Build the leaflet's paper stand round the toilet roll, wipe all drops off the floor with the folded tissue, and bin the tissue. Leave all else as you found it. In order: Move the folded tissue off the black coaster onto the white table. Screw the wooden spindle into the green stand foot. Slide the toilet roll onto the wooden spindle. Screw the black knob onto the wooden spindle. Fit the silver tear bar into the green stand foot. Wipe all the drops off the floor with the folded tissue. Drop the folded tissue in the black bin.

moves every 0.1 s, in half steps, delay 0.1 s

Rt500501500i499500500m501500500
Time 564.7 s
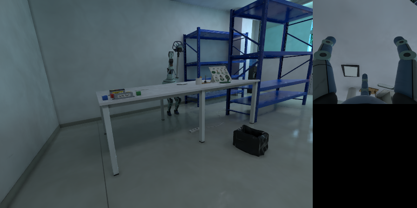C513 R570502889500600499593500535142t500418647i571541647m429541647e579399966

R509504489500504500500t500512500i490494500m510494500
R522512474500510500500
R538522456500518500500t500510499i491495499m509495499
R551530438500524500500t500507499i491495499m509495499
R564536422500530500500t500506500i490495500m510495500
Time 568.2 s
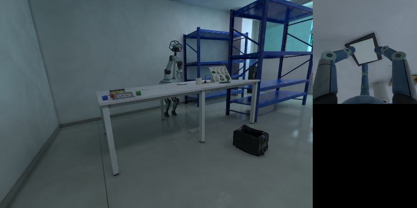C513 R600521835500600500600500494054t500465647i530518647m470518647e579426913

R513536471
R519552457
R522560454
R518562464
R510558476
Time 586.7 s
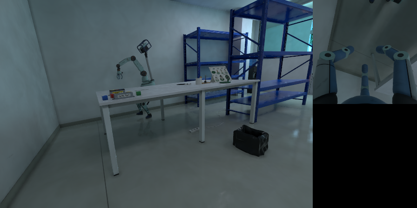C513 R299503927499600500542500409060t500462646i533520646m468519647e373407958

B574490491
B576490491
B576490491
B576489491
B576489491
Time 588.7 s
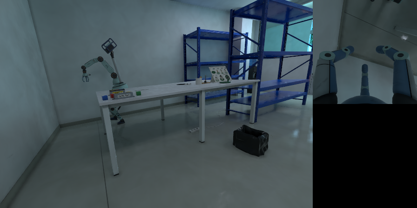C513 R151503879499600500531500405060t500462646i533520646m468519647e229407901

B552493494
B550493494
B546494495
B543494495
B540495495
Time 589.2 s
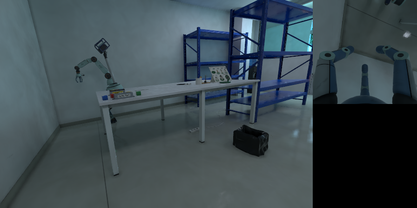C513 R126503873499600500529500404060t500462646i533520646m468519647e204407893

B536495496
B532496496
B529496496
B526496497
B523497498
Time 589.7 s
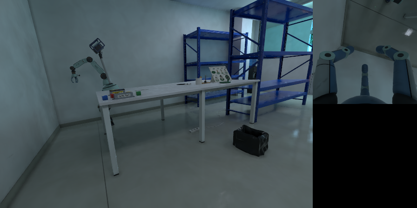C513 R109503869499600500527500404060t500462646i533520646m468519647e188407888

B519498498
B515498498
B511498499
B507499499
hold
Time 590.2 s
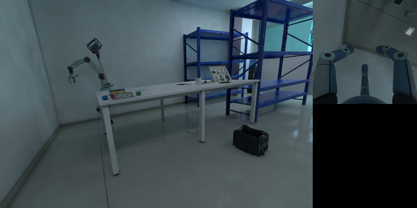C513 R101503868499600500527500404060t500462646i533520646m468519647e180407886

B503500502
B505499507
B510499513
B516498520
B521498526
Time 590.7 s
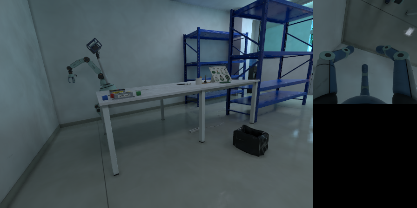C513 R099503862499600500530500405060t500462646i533520646m468519647e177407884

B525498532
B530497538
B534497544
B538497549
B542497554
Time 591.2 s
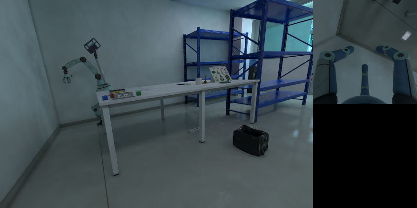C513 R090503838499600500544500410060t500462646i533520646m468519647e164407871

B547496560
B550496564
B553497567
B556497572
B558497575
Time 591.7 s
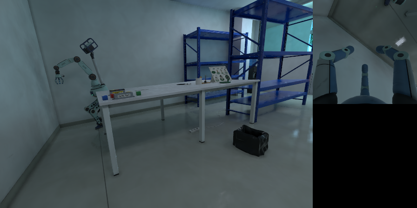C513 R083503797499600500565500424060t500462646i533520646m468519647e147407847

B560497578
B563497580
B564497582
B565497583
B565497585
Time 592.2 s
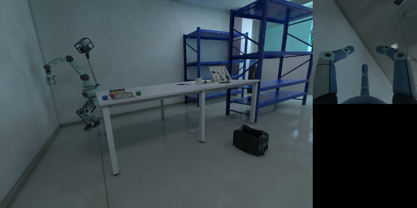C513 R089503745499600499585500447060t500462646i533520646m468519647e135407812

B566496585
B567496586
B566497585
B565497584
B564497583
